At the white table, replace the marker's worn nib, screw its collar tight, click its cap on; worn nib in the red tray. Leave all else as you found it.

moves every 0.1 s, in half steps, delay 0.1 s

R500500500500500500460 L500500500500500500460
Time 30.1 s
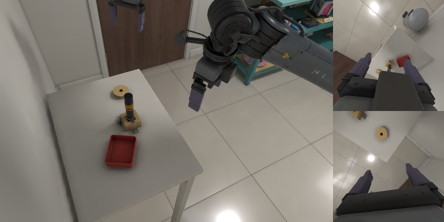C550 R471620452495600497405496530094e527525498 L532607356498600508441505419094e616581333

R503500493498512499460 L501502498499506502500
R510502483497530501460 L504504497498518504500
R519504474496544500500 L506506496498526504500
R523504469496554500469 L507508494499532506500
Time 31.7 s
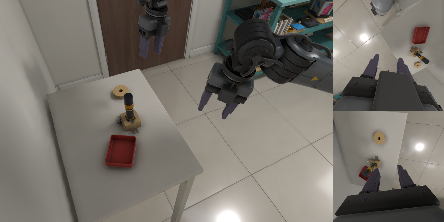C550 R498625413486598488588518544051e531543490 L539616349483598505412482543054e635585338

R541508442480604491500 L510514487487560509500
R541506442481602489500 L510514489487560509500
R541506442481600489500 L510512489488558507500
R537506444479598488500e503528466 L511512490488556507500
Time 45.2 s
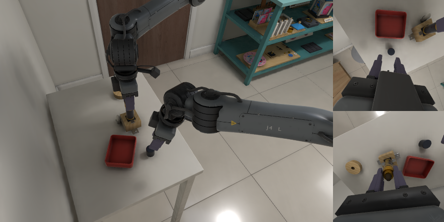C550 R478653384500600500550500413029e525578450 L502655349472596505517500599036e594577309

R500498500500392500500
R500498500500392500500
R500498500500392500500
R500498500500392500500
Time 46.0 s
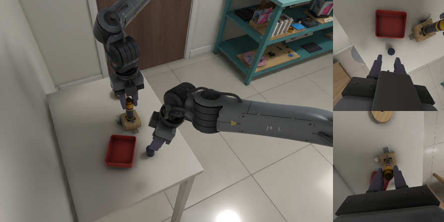C550 R478653384500600500581500559029e504566453 L502655349472596505517500599036e594577309

R498496499500392500500
R498496499500392500500
R499494497500392500500
R501494498499392502500
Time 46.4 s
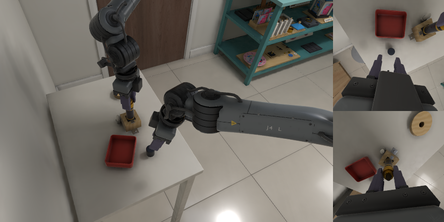C550 R478653384500600500511500599029e498560452 L502655350472596505517500599036e594577309

R501494498499392502500
R499494497500390500500
R501492498499390502500
R501492498499390502500
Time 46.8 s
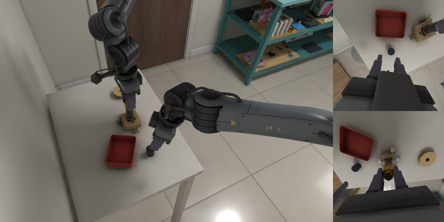C550 R478653384500600500433500575029e492554451 L502655350472596505517500599036e594577309

R501492498500392500500
R501492498500392500500
R501492498500398500500
R501492498500438500500
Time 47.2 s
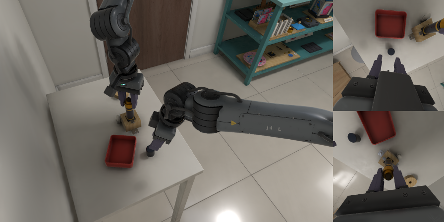C550 R478653384500600500400500503029e488547448 L502655350472596505517500599036e594577309

R501492498500480500500
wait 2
R500500500500500500500
hold
L500500500
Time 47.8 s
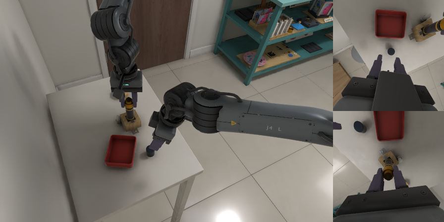C550 R478653384500600500400500493029e487546447 L502655350472596505517500599036e594577309

hold
R500500500500502500510
R500500500500502500509
R500500500500500500500
hold
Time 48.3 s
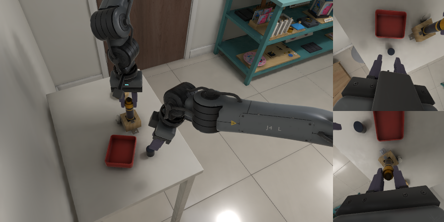C550 R478653384500600500400500494040e487546447 L502655350472596505517500599036e594577309

hold
hold
R500498500500518500500
R503494499500560500500
R503494499500596500500
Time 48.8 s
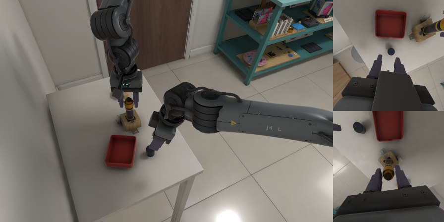C550 R478652384500600500400500506038e488548449 L502655350472596505517500599036e594577309

R503498499500608500500
R500500500500608500500
R500500500500608500500
R500502500500608500500
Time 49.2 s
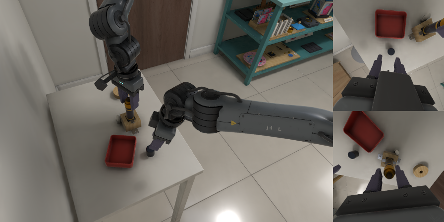C550 R479652384500600499436501576038e492554451 L502655350472596505517500599036e594577309

R500502500500608500500
R500500500500608500500
R500500500500610500500
R500502500501610498500
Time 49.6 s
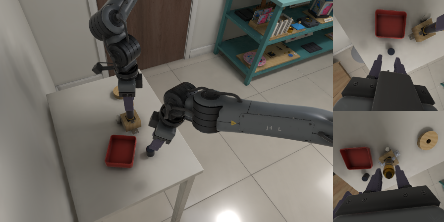C550 R479652384500600499513501599038e498561453 L502655350472596505517500599036e594577309

R500500500501610498500
R500500500500610500500
R500500500500608500500
R500500500500608500500
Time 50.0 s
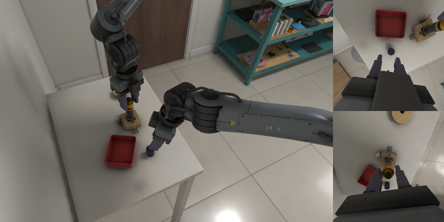C550 R479652384500600499583500556038e505567453 L502655350472596505517500599036e594577309

R501500498500608500500
R501502498500608500500
R500502500501610498500
R500500500501610498500
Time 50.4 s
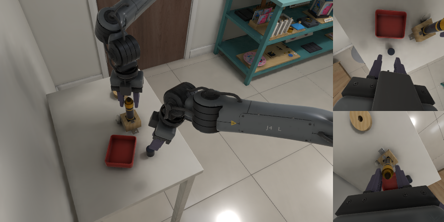C550 R479652384500600499597500476038e513572451 L502655350472596505517500599036e594577309

R500500500500608500500
R500502500500608500500
R500502500500608500500
R500500500502608501500
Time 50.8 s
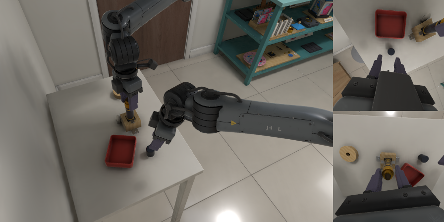C550 R479652384501600499537499407038e524578450 L502655350472596505517500599036e594577309

R500500500502608501500
R500500500500608500500
R500500500500608500500
R501500498499606502500
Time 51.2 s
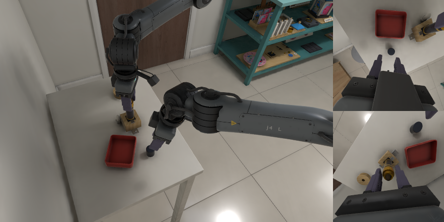C550 R479652384501600500465500406038e535581448 L502655350472596505517500599036e594577309

R498500499499606502500
R499500502500608500500
R500500500500608500500
R501500498502590501462
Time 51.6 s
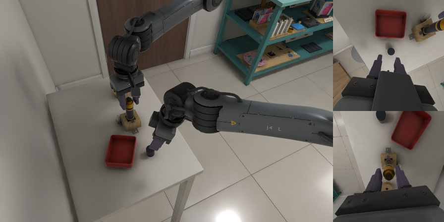C550 R479652384501600499407500463038e541583448 L502655350472596505517500599036e594577309

R498500499502548501500
hold
hold
hold
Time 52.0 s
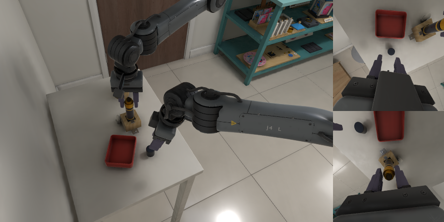C550 R478652384500600500400500494030e542583447 L501655350472596505517500599036e594577309

hold
R502500501500482500500
R502500501500440500500
R502500501500404500500e481498509
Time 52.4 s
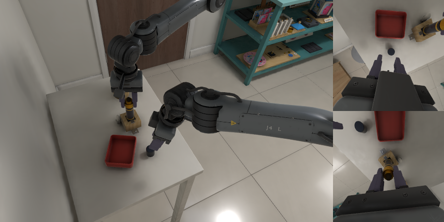C550 R478652384500600500404500473029e541583448 L502655350472596505517500599036e594577309

R502500501500392500500
R502500501499390502500
R502500501499390502500
R502500501499392502500e463490505
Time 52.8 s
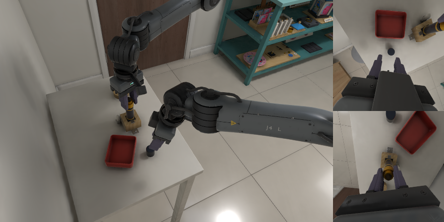C550 R479652384500600500447500415029e535582449 L501655350472596505517500599036e594577309

R500500500499392502500
R500500500498392499500
R500500500498392499500
R500500500497392501500
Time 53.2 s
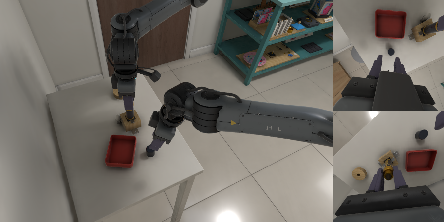C550 R479652384500600500527500404029e526579449 L502655350472596505517500599036e594577309

R501500498497392501500e444474511
R501500498500392500500
R501500498500392500500
R501498498500392500500
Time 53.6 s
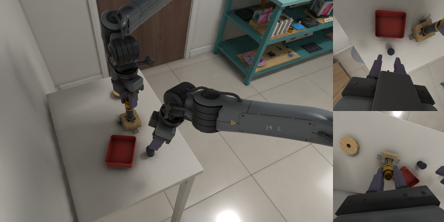C550 R478652384500600500594500465029e514573452 L501655350472596505517500599036e594577309

R501498498500392500500
R501498498500392500500
R502498496500392500500
R502498496500392500500
